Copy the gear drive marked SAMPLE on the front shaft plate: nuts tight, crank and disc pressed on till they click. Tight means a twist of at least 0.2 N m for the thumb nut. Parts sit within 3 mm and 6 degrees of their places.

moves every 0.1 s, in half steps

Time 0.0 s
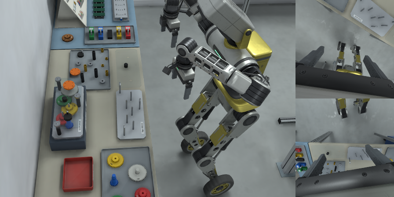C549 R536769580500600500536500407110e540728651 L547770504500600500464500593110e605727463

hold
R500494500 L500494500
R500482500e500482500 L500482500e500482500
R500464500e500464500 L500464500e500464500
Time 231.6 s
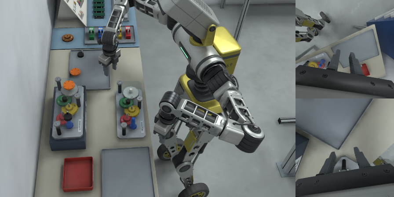C549 R465827582500600500562500579050e487760648 L531785449500600500447500415026e598744426

R427516579502504501500
R427518579500504500500
R427516579500504500500
R427516579502504501500e510496511
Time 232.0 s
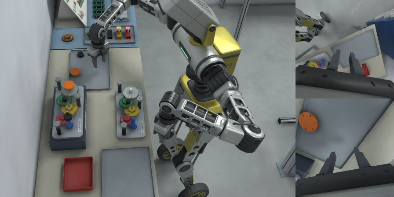C549 R452831597501600500564500577050e493761654 L531785449500600500447500415026e598744426

R427516579502504501500
R427516579499504502500
R428518580499504502500
R428516577502504501500
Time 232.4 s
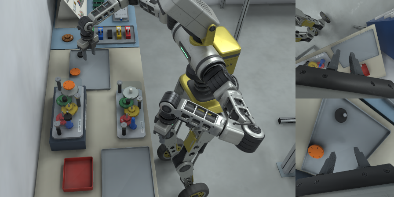C549 R434835616500600499566500575050e493761654 L531785449500600500447500415026e598744426

R433516573502504501500
R440514566
R450512553
R463508536502502501500
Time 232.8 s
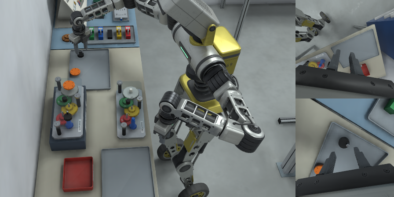C549 R422838629500600500567500574050e489763650 L531785449500600500447500415026e598744426

R479504522
hold
hold
hold
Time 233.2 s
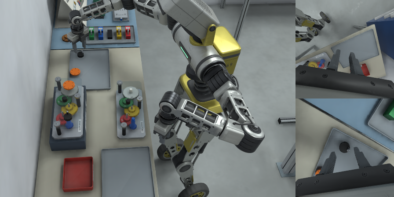C549 R421838631500600500568500573050e488764648 L531785449500600500447500415026e598744426

R498500499
hold
hold
R500514500
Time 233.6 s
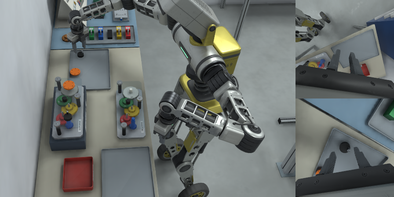C549 R420838631500600500568500573050e488764648 L531785449500600500447500415026e598744426

R500528500
R500536500
R502538501
R502532501
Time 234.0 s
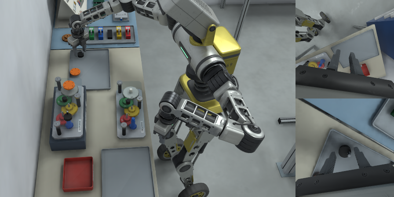C549 R421846631500600500568499573050e487767647 L531785449500600500447500415026e598744426

R500524500
R498512499
hold
hold
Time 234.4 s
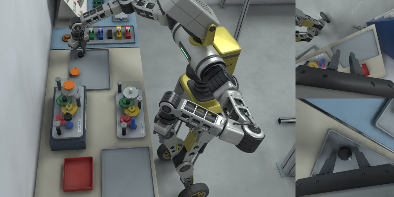C549 R420848631500600500568500573050e487768646 L531785449500600500447500415026e598744426

R500500500500500500460
R500500500500500500460
R500500500500500500466
hold
R502496501
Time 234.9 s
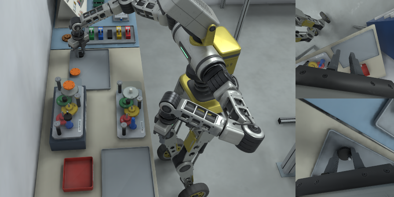C549 R420848631500600500568500573034e487768646 L531785449500600500447500415026e598744426

R503482495
R509468486500498500500
R521460466500492500500e510474518
R535458444498486499500
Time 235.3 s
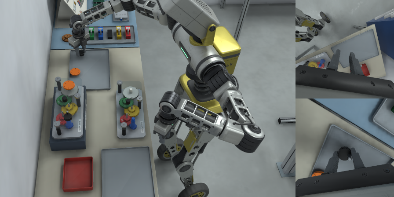C549 R422843629500600501567500574034e488765648 L531785449500600500447500415026e598744426

R547462426498484499500
R553472415500482500500
R558478409500480500500
R559480410499480497500
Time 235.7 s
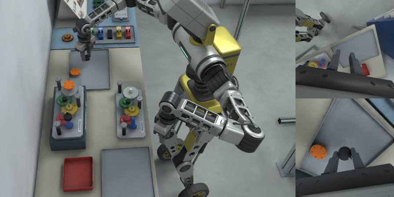C549 R434836610499600501555500583034e490762651 L531785449500600500447500415026e598744426

R558478409498480499500
R558478409498480499500e482492479
R559480407500480500500e480490476
R559480407501480498500e475492468
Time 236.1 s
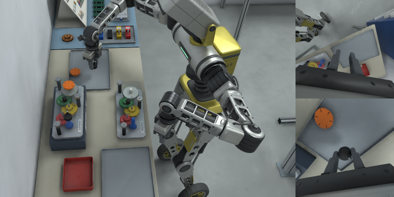C549 R446831590499600500542500591034e487760648 L531785449500600500447500415026e598744426

R558480409499480497500e472492461
R558480409498480499500e471494453
R558480409500480500500
R558480409500480500500
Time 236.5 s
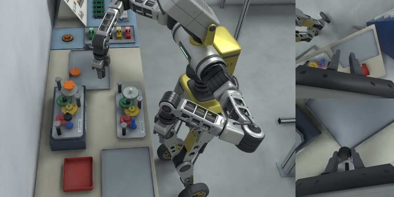C549 R457827573500600500530500595034e481759638 L531784449500600500447500415026e598743426

R558480409498480499500
R558478409498478499500
R558478409500478500500
R558480409500480500500
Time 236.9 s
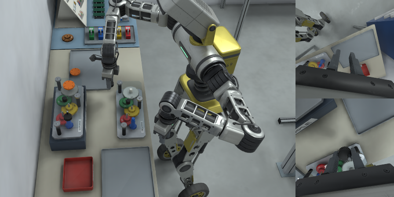C549 R471822551500600500513500599034e474758622 L531785449500600500447500415026e598744426

R558480409500480500500e481488410
R558480409498480499500e490486404
R558486409498480499500
R558490409500480500500
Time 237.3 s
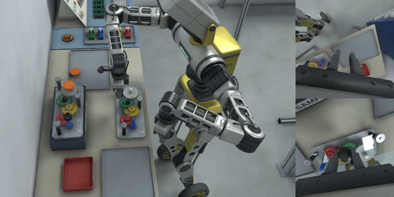C549 R483819531500600500498500600034e472756602 L531785449500600500447500415026e598744426

R559498407500480500500
R558506409498480499500
R554514418498482499500
R544520431499484502500
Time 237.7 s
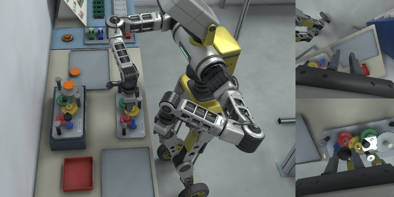C549 R495819512501600501484500599034e475758581 L531785449500600500447500415026e598744426

R529526454499490502500
R515526476
R504516493498498499500
R501506498
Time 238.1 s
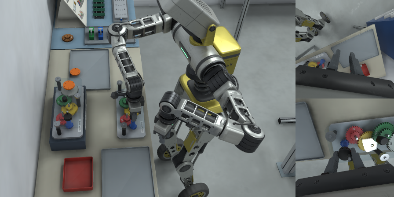C549 R499824506500600500479500598034e477761574 L531785449500600500447500415026e598744426

hold
hold
R499504502
R499510502
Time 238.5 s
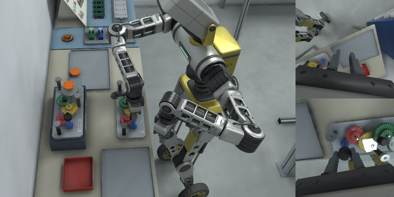C549 R499825506500600500479500598034e477761574 L531785449500600500447500415026e598744426

R499512502
R500512500
R500514500
R500512500
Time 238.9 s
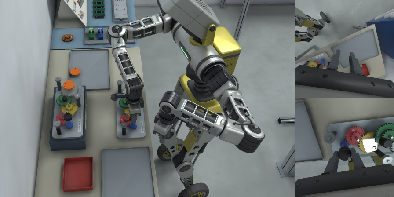C549 R499828506500600500479500598034e477762574 L531785449500600500447500415026e598744426

R500508500
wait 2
R500506500
R500512500
R500518500
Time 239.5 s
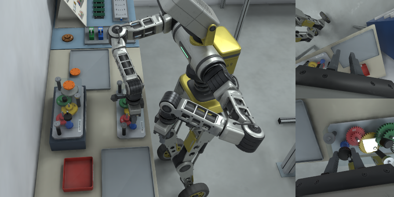C549 R499828506500600500479500598034e478763574 L531785450500600500447500415026e598744426

R500522500
R499526502
R499528502
hold
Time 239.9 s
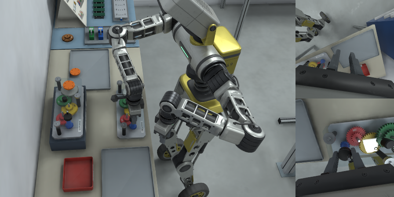C549 R499829505500600499479501598035e478763574 L531785450500600500447499415026e598744426

R499528502
hold
R501522503
R501512503
R501504503
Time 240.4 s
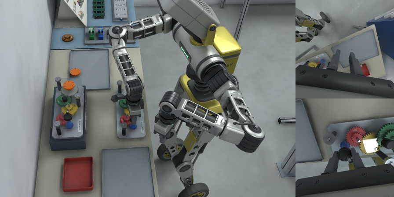C549 R499829506500600499479501598034e478763574 L531785450500600500447500415026e598744426

R501502503
hold
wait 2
R499500502
R499498502
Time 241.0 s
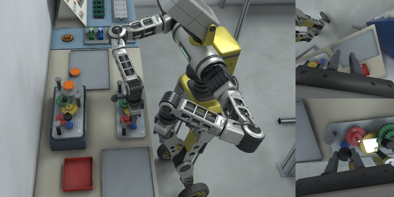C549 R499829506500600499479501598034e478763574 L531785449500600500447500415026e598744426

R499496502
R500494500
R502494501
hold
hold
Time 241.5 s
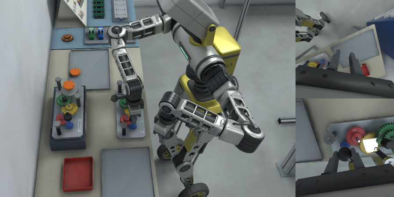C549 R499829506500600499479501598034e478763574 L531785449500600500447500415026e598744426

R500494500502500501534
hold
hold
hold
R499492502
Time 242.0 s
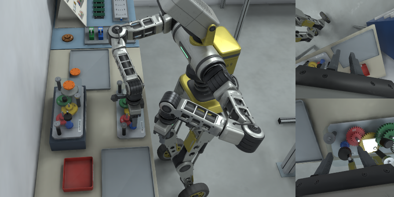C549 R499828506500600500479500598068e478763574 L531785449500600500447500415026e598744426

R498476503
R490458512
R478444524
R461450544
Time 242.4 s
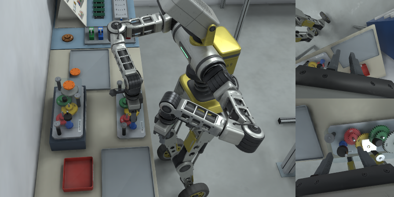C549 R497820508500600500479500598068e476758577 L531785449500600500447500415026e598744426

R442476565
R430500577501498498500
R427512579
R428518577500498500500
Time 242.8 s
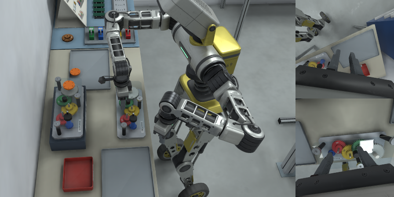C549 R483818523500600500478500598068e472757595 L531785449500600500447500415026e598744426

R428518577
R428520580
R428520580
R427520579500498500500e508498569
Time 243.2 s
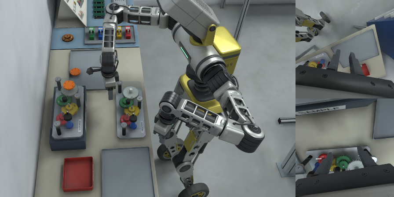C549 R470822538500600500477500597068e472759612 L531785449500600500447500415026e598744426

R428518577
R428516577
R429518578502498501500
R428522580
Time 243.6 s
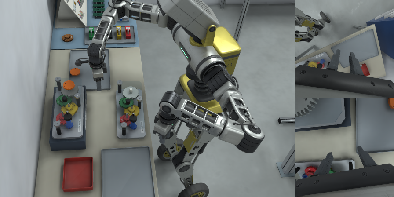C549 R452826557500600500476500597068e475760625 L531785449500600500447500415026e598744426

R427522579
R428524577500500500500
R429528576500498500500
R430532577
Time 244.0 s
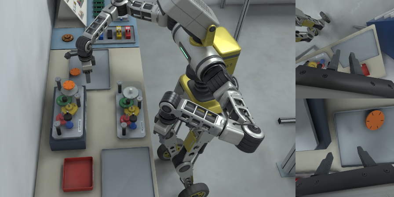C549 R437831574500600500475500597068e478762632 L531785449500600500447500415026e598744426

R430534577
R435534570
R442532563
R455526549
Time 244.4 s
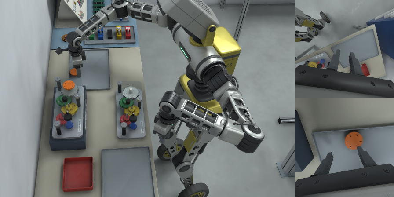C549 R425838588501600500475500597068e478766632 L531785449500600500447500415026e598744426

R467520534500498500500
R480512520
hold
hold
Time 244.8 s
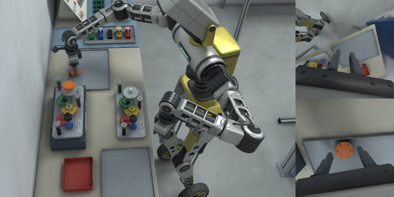C549 R418842595501600500474500596068e478768630 L531785449500600500447500415026e598744426

hold
hold
R500512500
R500524500
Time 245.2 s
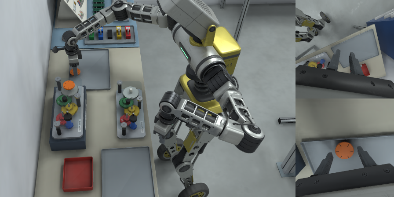C549 R418842595500600500474500596068e478768630 L531785449500600500447500415026e598744426

R501526498
R501520498
R500512500
hold
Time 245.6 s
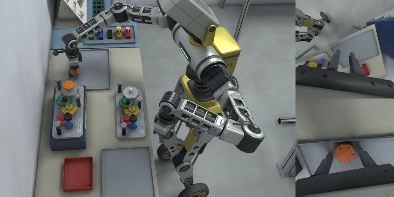C549 R418847594501600500474500596068e478770629 L531785449500600500447500415026e598744426

hold
hold
R502498501500500500460
R502500501500500500460
R500500500500500500460
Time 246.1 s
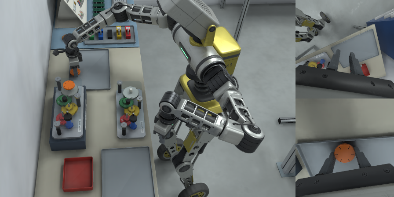C549 R419847594501600500474500596052e478770629 L531785449500600500447500415026e598744426

R500500500500500500490
R501490498500500500490
R505476496499500502490
R519460488e505472522
